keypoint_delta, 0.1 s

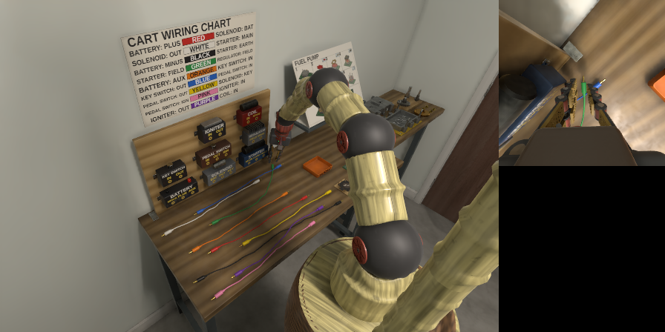R 127 890 1094, -12 97 21, 99 13 -6, 20. Camera 1833, 1 65 76, 100 -1 0

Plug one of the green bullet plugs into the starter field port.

R499526504497499501497499501
